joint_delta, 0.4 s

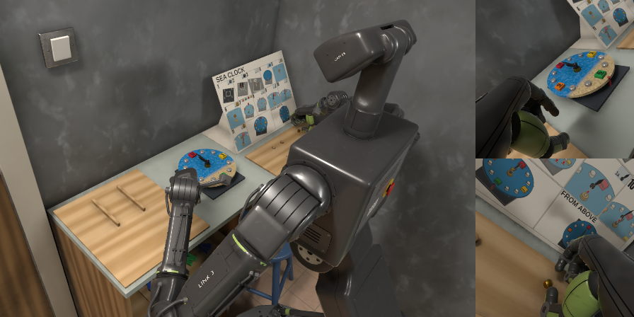R joints -16 57 21 86 69 -50 -15, 411 -570 20, 8 1 -100, 100 -5 8, 13, tips 17 28 106, 18 67 108, 6 44 74, -10 40 66, -21 39 59. L joints 15 43 -32 131 43 -59 24, 386 80 99, 6 -35 -93, -82 52 -25, 15, tips 15 -26 124, 15 -68 125, 6 -43 74, -10 -41 66, -22 -39 60. Torso joints 445. Base. Camera -164 679 864, 45 -65 -61, -77 -63 9

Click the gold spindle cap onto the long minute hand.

R507496484492491506499501t500499500i500500500m500500500r500500499l500500500 L500500500500500500500499t500500500i499501500m500500500r500500499l500500500 B500500500
